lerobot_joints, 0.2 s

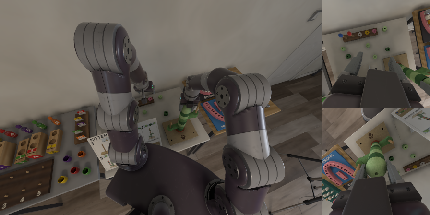R joints -34 34 11 91 0 43 -169, 426 58 330, 1 0 -100, -39 92 0, 57. L joints 20 20 -10 141 -7 3 8, 413 317 382, 40 15 -90, 35 -94 0, 78. Torso joints 803. Base. Head 25 57. Camera 6 31 946, 50 23 -84, 42 -91 0
{"right_j1.pos": -33.9, "right_j2.pos": 34.1, "right_j3.pos": 10.7, "right_j4.pos": 91.4, "right_j5.pos": -0.1, "right_j6.pos": 43.3, "right_j7.pos": -168.7, "right_grip.pos": 61, "left_j1.pos": 19.7, "left_j2.pos": 20.3, "left_j3.pos": -10.1, "left_j4.pos": 141.1, "left_j5.pos": -7.2, "left_j6.pos": 3.1, "left_j7.pos": 7.9, "left_grip.pos": 83, "t1.pos": 802.9, "forward.pos": 0.0, "left.pos": 0.0, "turn_left.pos": 0.0, "pan.pos": 24.6, "tilt.pos": 56.7}

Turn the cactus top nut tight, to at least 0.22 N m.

{"right_j1.pos": -33.9, "right_j2.pos": 34.2, "right_j3.pos": 10.9, "right_j4.pos": 91.0, "right_j5.pos": -0.3, "right_j6.pos": 43.6, "right_j7.pos": -146.5, "right_grip.pos": 56, "left_j1.pos": 19.6, "left_j2.pos": 20.4, "left_j3.pos": -10.1, "left_j4.pos": 141.1, "left_j5.pos": -7.2, "left_j6.pos": 3.1, "left_j7.pos": 8.0, "left_grip.pos": 83, "t1.pos": 802.9, "forward.pos": 0.0, "left.pos": -0.2, "turn_left.pos": 0.0, "pan.pos": 24.6, "tilt.pos": 56.7}
